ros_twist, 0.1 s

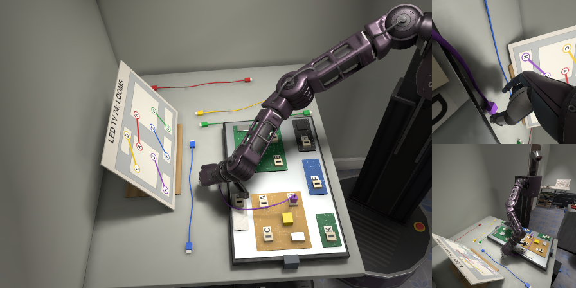R 501 -501 26, -45 -28 -85, 65 -75 -10, 33, tips 11 7 105, 13 68 106, 5 36 60, -8 33 53, -18 33 48. Base. Camera 1019 -71 1040, -50 -38 -78, -55 83 -6

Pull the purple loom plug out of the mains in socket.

twist: {linear: {x: 0.016, y: -0.004, z: 0.013}, angular: {x: -0.19, y: -0.20, z: -0.03}}
gripper: {position: 0.048}
thumb: {thumb_x: 0.000, thumb_y: 0.000, thumb_z: 0.000}
index: {index_x: 0.000, index_y: 0.000, index_z: 0.000}
middle: {middle_x: 0.000, middle_y: 0.000, middle_z: 0.011}
ring: {ring_x: 0.000, ring_y: 0.000, ring_z: 0.000}
little: {little_x: 0.000, little_y: 0.000, little_z: 0.000}
cmd_vel: {linear: {x: 0.000, y: 0.000}, angular: {z: 0.00}}
